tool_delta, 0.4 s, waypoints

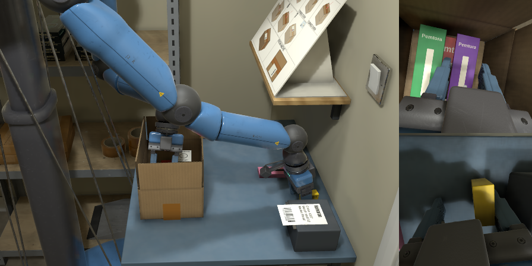R 301 814 950, 24 97 6, 24 0 -97, 73. L -100 738 956, -9 86 -50, -99 -11 -2, 47. Base. Camera 834, 0 53 85, 100 -1 0

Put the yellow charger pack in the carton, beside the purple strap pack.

R500500500500500500452 L533481416520499506500 B500500500
